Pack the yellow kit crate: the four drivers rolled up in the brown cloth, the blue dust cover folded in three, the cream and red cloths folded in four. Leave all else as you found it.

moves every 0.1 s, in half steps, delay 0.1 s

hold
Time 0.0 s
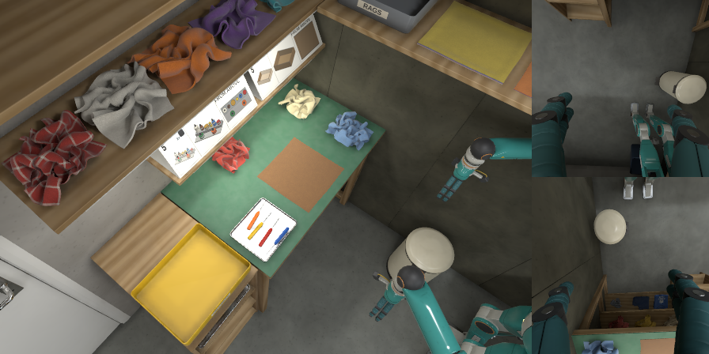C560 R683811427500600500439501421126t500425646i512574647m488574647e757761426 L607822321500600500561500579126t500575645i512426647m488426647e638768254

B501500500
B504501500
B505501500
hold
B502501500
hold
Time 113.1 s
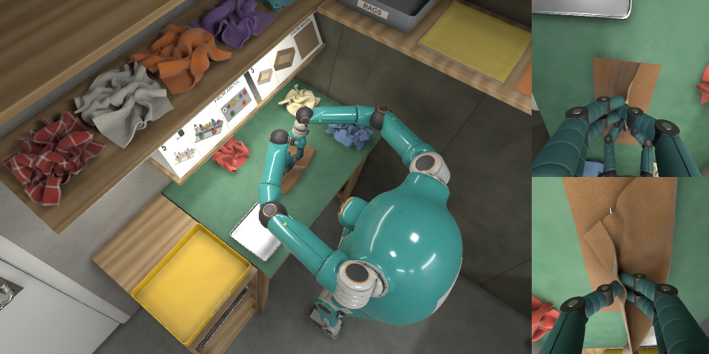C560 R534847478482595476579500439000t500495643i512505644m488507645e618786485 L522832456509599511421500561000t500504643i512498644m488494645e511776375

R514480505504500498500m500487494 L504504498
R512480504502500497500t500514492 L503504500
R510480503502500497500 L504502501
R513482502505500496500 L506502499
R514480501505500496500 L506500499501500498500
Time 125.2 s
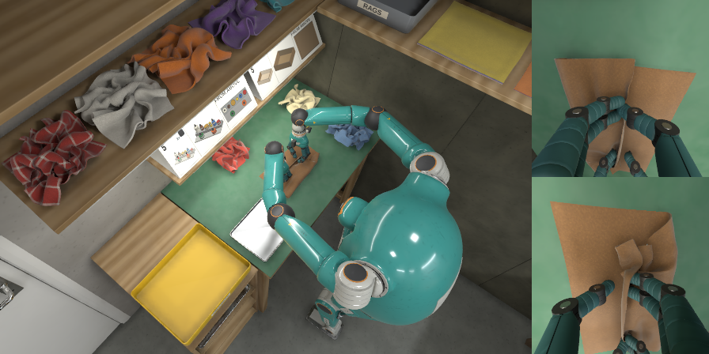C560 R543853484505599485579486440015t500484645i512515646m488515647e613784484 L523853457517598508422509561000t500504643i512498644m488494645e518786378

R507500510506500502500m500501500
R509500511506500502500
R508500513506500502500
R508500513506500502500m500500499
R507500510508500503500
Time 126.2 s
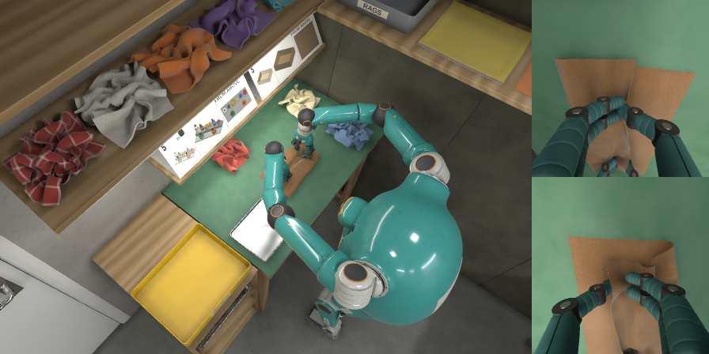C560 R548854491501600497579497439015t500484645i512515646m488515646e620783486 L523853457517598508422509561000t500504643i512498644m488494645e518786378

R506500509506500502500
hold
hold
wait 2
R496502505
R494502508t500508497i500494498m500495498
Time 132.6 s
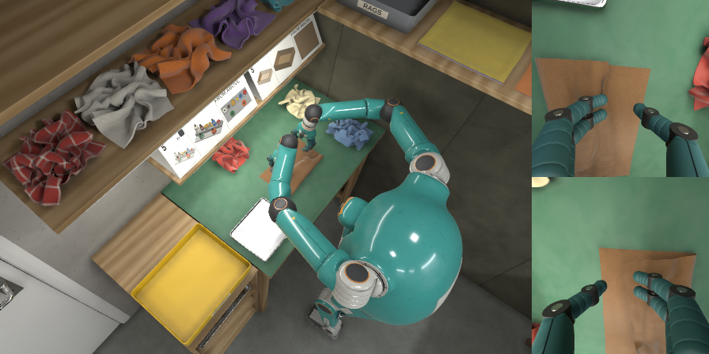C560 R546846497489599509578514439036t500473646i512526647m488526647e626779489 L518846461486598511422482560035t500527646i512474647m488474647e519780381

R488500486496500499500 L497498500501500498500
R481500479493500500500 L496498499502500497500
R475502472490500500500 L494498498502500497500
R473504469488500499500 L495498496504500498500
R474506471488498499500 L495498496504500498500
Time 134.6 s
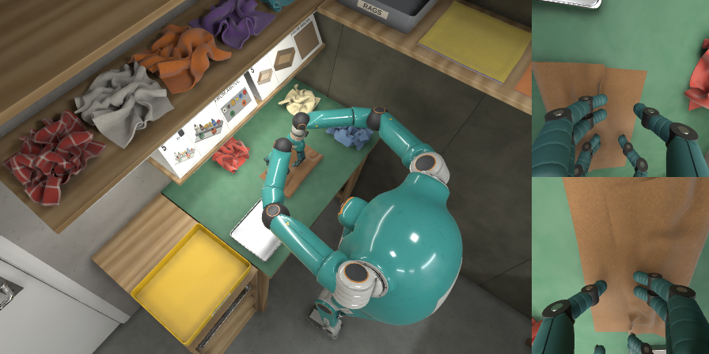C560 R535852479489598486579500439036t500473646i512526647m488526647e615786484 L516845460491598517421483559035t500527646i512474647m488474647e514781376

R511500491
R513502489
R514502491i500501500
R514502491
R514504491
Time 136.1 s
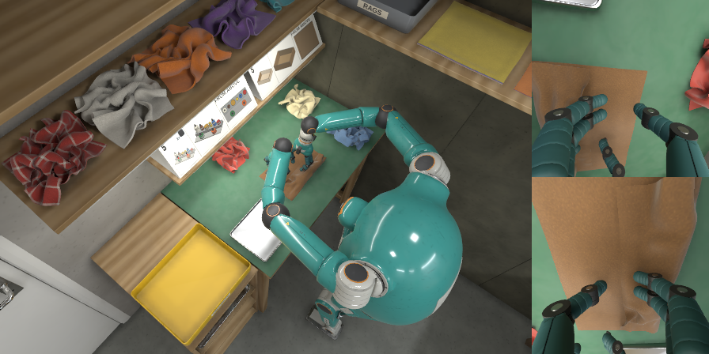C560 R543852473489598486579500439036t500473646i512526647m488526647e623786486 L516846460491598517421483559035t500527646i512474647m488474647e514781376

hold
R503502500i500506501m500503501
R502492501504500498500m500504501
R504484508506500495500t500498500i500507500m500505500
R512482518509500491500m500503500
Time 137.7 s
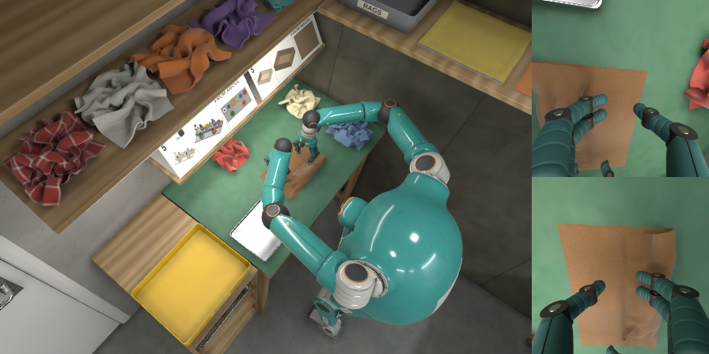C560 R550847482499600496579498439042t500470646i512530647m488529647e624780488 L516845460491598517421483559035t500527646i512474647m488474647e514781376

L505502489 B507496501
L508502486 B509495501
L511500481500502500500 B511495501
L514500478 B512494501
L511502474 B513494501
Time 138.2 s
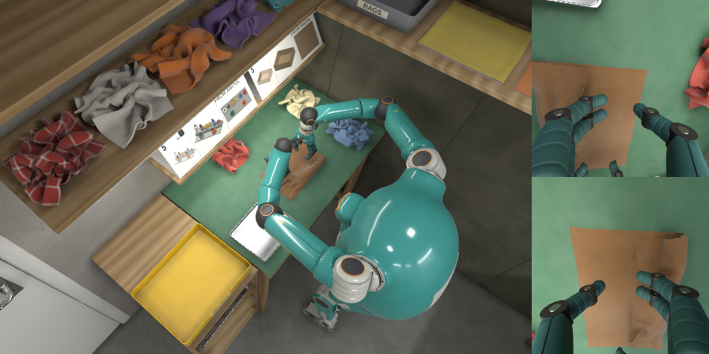C560 R547847487499600496579498439042t500470646i512530647m488529647e622780492 L516845460491598518422482560036t500527646i512474647m488474647e509782377

L513502475 B513493501
L513500475 B513493501
L515500476 B512494501
L512500479 B511495501
L511500481 B510495501
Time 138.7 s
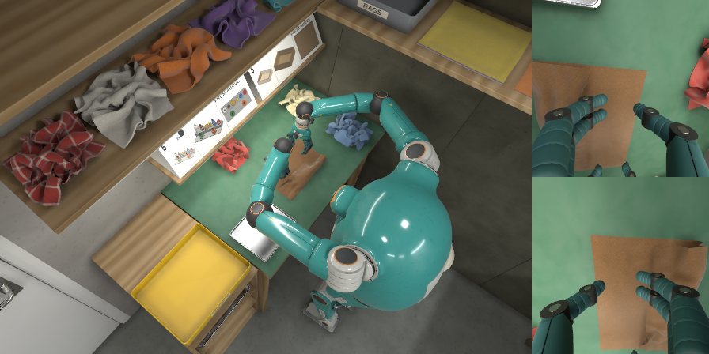C560 R543847494499600496580498439042t500470646i512530647m488529647e618780499 L516845460491598518422482559036t500527646i512474647m488474647e501783378

L509500484 B508496501
L505502489 B506497501
L503500492 B504498501
hold
hold
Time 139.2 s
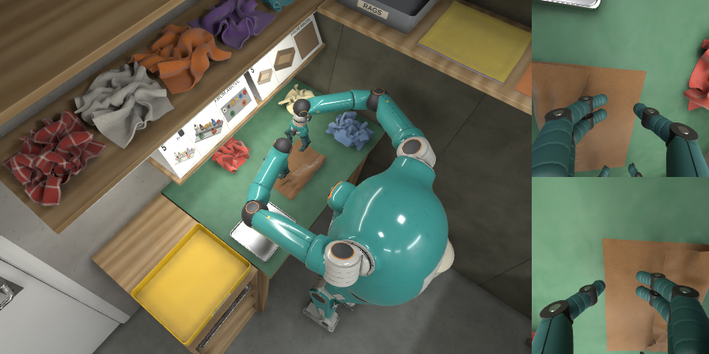C560 R541847497499600496580498440042t500470646i512530647m488529647e615780503 L515845460491598518421483559036t500527646i512474647m488474647e497784379

hold
R504506501501500498500 L496510509489500495500t500502500i500498500m500499500
R509514501504502498500 L490522517478500489500t500503500i500497500m500497500
R510520503504502498500 L489526522475502487500
R510516503504502498500 L490524517478502486500
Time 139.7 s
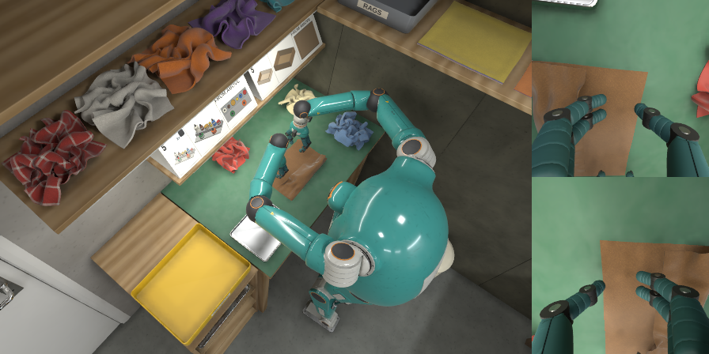C560 R542849497500600498579499439042t500470646i512530647m488529647e616781503 L514849462497600507421493560039t500529646i512472647m488472647e501783384

R506510502 L496514509
R502502501501500498500 L499504502496500499500
hold
L500500500500500500500
R500502500 L500502500
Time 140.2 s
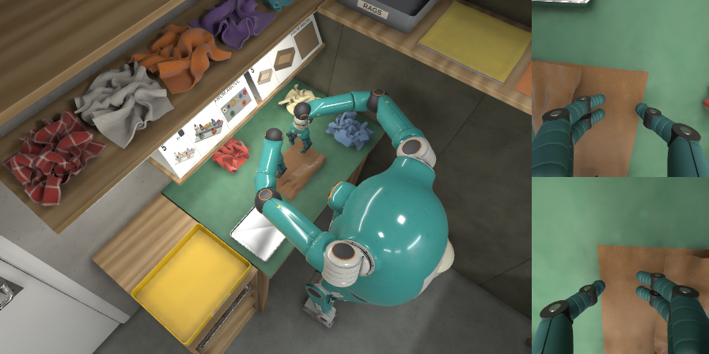C560 R543851498501600499579498439042t500470646i512530647m488529647e616781503 L513851464501600499421502561041t500530646i512471647m488471647e508783391

R500506500 L499506502
R500510500 L499510502
R500512500 L500512500
R500510500 L500510500
R500510500 L500510500
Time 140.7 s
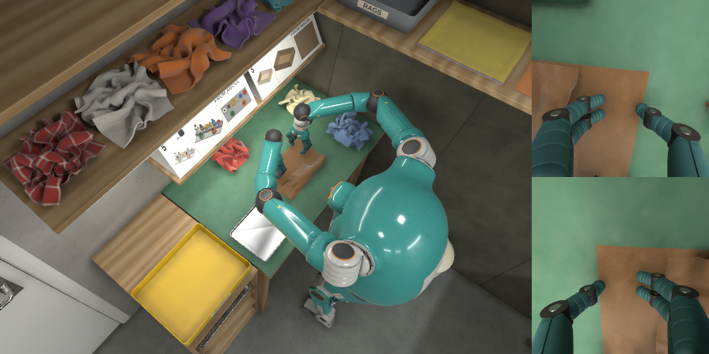C560 R543853498501600499579498439042t500470646i512530647m488529647e616782503 L513853464502600499421502561041t500530646i512471647m488471647e508784391

R500510500 L500510500
L500508500
R500502500
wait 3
R500502500t500499500 L500502500
R500504500
L500504500
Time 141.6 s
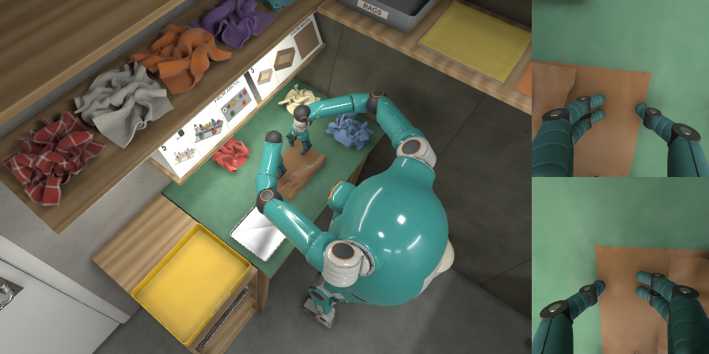C560 R543854498501600499579498439042t500470646i512530647m488529647e616783503 L513855464501600499421502561041t500530646i512471647m488471647e509785391

hold
L500506500
R501502498t500502500i500498500m500499500 Lt500497499i500502499m500502499
R502504497t500505499i500495499m500496499 L501504498t500494499i500505499m500505499
R504504498t500506499 L502502497
R505502496i500496499m500496499 L505502496
R504502498t500505499i500496500m500497500 L505502496t500495499i500503500m500503500
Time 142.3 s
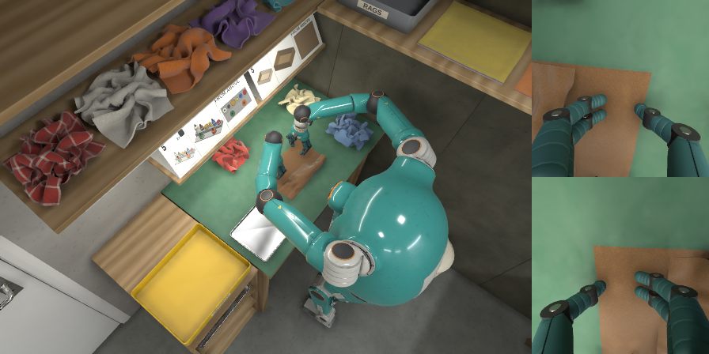C560 R544855497501600499579499439037t500473645i512527646m488527646e616783503 L513855464501600499421501561036t500527645i512474646m488474646e509785391

R504502498t500504499m500497500 L505502496t500495499i500503500m500503500
R504500498i500497500m500497500 L505502496
R504502498t500503500i500497500m500497500 L505502496t500496500i500502500m500502500
R504502498t500503500 L505502496t500496500i500502500m500502500
R504502498i500498500m500498500 Lm500502500
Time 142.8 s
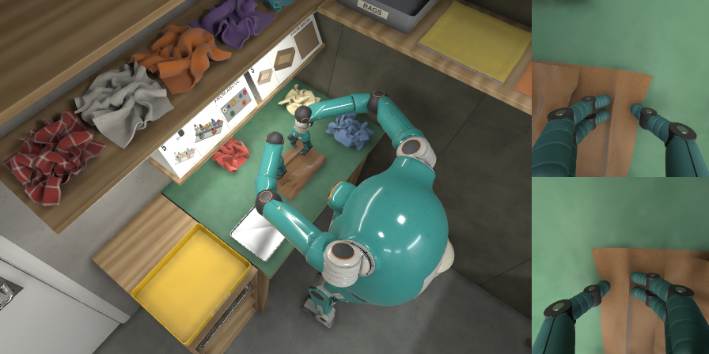C560 R545855496501600499579498439027t500478644i512522646m488522646e617783503 L515855463501600499421502561026t500522644i512479646m488479646e508786390

R504502498t500503500i500498500m500498500 L502502497t500496499i500502500m500502500
Ri500498500m500498500 Lt500496499i500502500m500502500
R500502500t500503500i500498500m500498500 Li500502500m500502500
Ri500498500m500498500 Li500502500
L500502500t500498500m500502500
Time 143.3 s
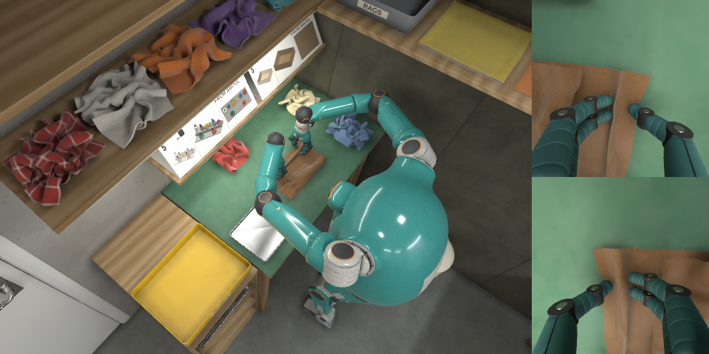C560 R545855496501600499579498439021t500481644i512519645m488519645e617783503 L515855462501600499421502561020t500519644i512481645m488481645e508786390

Rt500503500i500497500m500498500 Lt500498500i500502500
Rt500503499m500498500 L499500502t500497500i500502500m500502500
R500498500t500503499i500496500m500497500 L499498502i500503500m500503500
Rt500503499i500496499 L500498500t500497500
R500498500m500498500 L501498498t500497499i500503499m500503499
R502498497t500503500i500497500m500498500 L502498497t500497499i500503499
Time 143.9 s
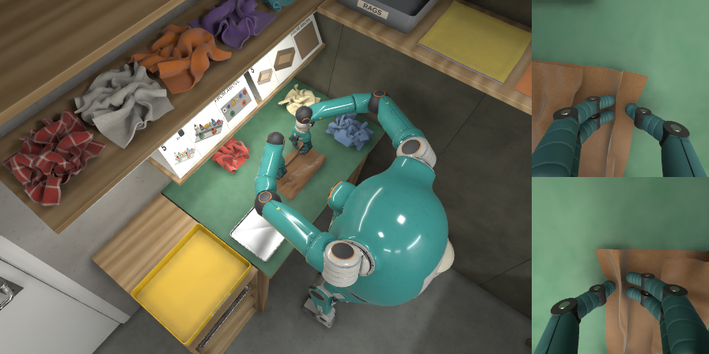C560 R545855496502600499579498439013t500485643i512516645m488515645e617783503 L515855462501600499421502561013t500515644i512485645m488484646e508786390

Ri500498500 L504500498m500503500
R504500498i500498500m500498500 L504500498t500498500i500502500
Rt500502500i500497500m500497500
Lt500498500
Rt500502500 Li500502500m500502500
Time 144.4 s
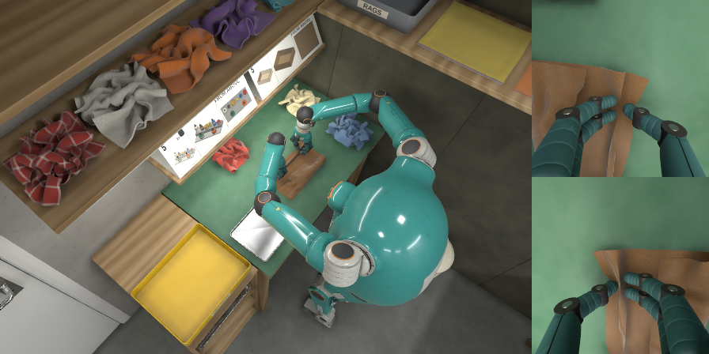C560 R546854495501600499579498439007t500488643i512512645m488513645e618783503 L516855462501600499421502561007t500512643i512487645m488487645e507786389

Rt500502500i500498500m500498500 Lt500498500
Rt500502500i500498500 Li500502500
Rt500502500m500498500 Lt500498500i500502500m500502499
Rt500503499i500497499m500497499 Lt500497499i500503500m500503499
Rt500509496i500493497m500493497 Lt500492497i500507498m500507498
Rt500514493i500488495m500488495 Lt500487494i500511496m500511496
Lt500488494i500510496m500510496
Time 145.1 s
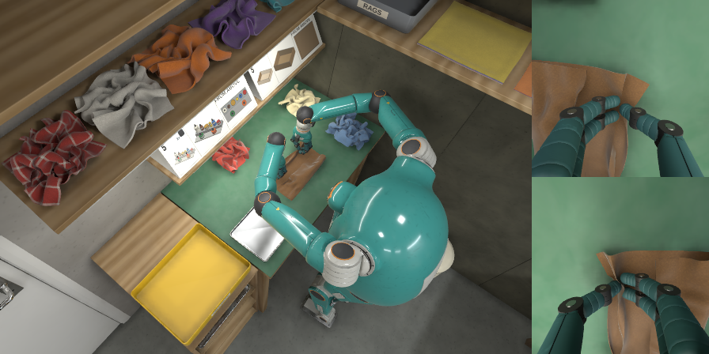C560 R546854495501600499579498439000t500494642i512507644m488508644e618783503 L516855462501600499421502561000t500506642i512493644m488493644e507786389

Lt500491496i500508497m500508497
Lt500492496i500508497m500508497
Ri500491496m500490496 Lt500505505i500498503m500498503
Lt500504505i500499503m500499503
Rt500512494
Lt500499502i500503501m500503501
Lt500496500i500504500m500504500
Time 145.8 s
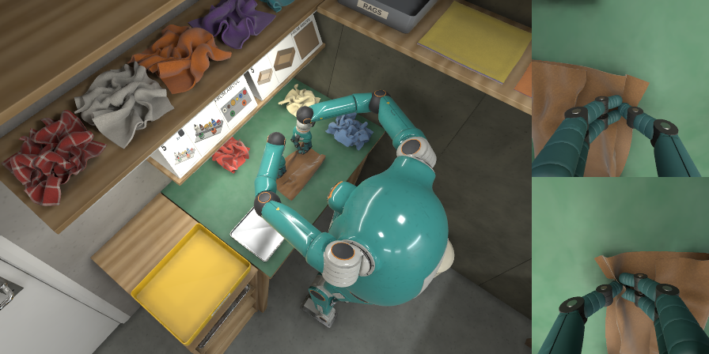C560 R546854495501600499579498439000t500494642i512506644m488507645e618783503 L516855462501600499421502561000t500506645i512494646m488494646e507786389

Ri500490496 L500500500t500505500i500495500m500496500
L500496500t500508500i500492500m500493500
L500492500t500504500i500495500m500496500
Rm500489495 L501490498t500506500i500493500m500493500
L501492498i500497500m500496500
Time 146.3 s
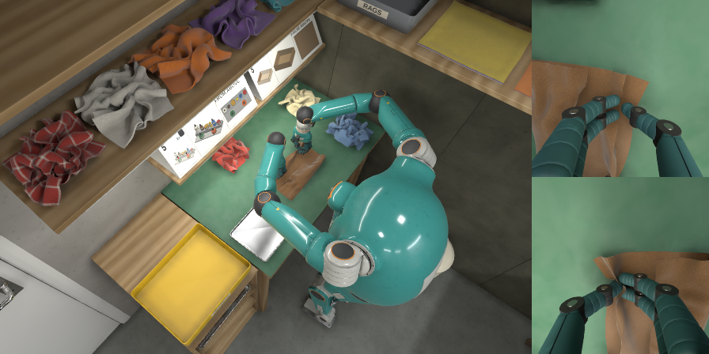C560 R546854495501600499579498439000t500494642i512506644m488508645e618783503 L516854462501600499421502561003t500511646i512490647m488491647e507785389

Lt500507500i500494500m500494500
hold
Lt500503500m500497500
hold
hold
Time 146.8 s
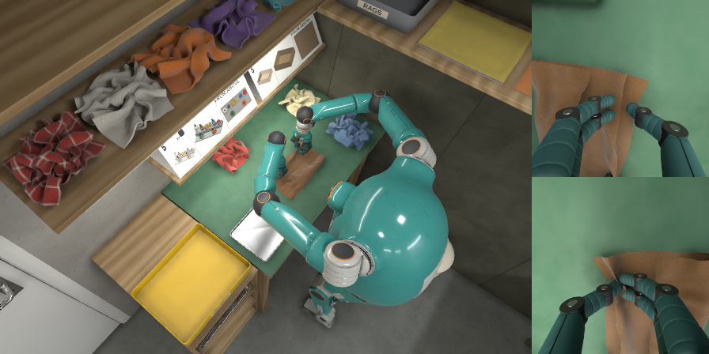C560 R546854495501600499579498439000t500494642i512506644m488508645e618783503 L516853462501600499421502561016t500517646i512484647m488484647e506785389

L501500498t500503500i500497500m500497500
Lm500497500
hold
hold
Lt500503500i500497500m500496500
L501500498m500497500
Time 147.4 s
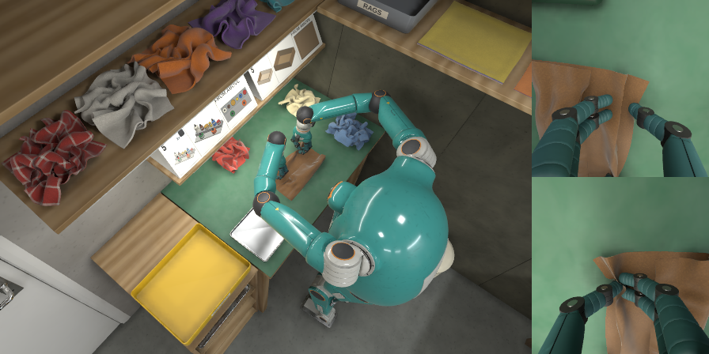C560 R546854495501600499579498439000t500494642i512506644m488508645e618783503 L516853461501600499421502561021t500520646i512481647m488482647e506785389

hold
hold
Lt500503500i500497500m500497500
L502500501
L503500500t500503500i500497500m500497500
Lt500504500i500496500m500496500
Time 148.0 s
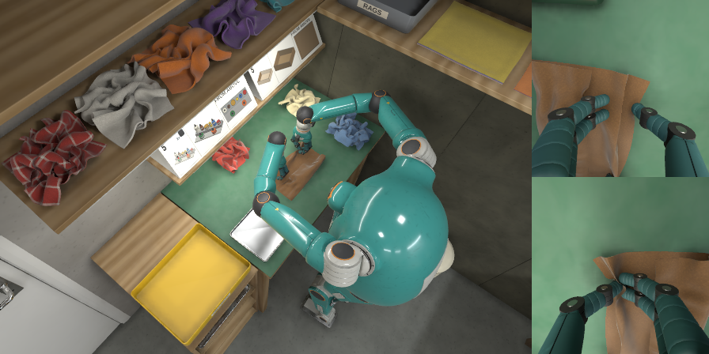C560 R546854495501600499579498439000t500494642i512506644m488508645e618783503 L517853461501600499421502561031t500525646i512477647m488477647e506785389

L501500498
hold
hold
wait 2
L502504497
L505508496
